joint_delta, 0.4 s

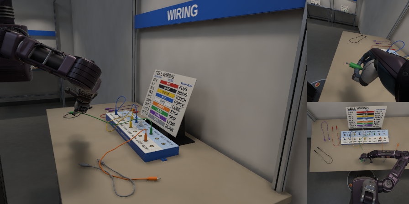R joints 70 46 -109 122 81 -26 11, 289 3 136, -42 22 -88, 40 92 3, 1, tips 15 29 90, 15 49 91, 6 38 52, -8 36 47, -18 35 43. Torso joints 782. Base. Camera 169 -1108 481, 43 87 -25, 90 -44 3

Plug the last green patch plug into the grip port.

R595662552564680422284499t503517490i504484489m500500501r500500500l500500500 B500500500
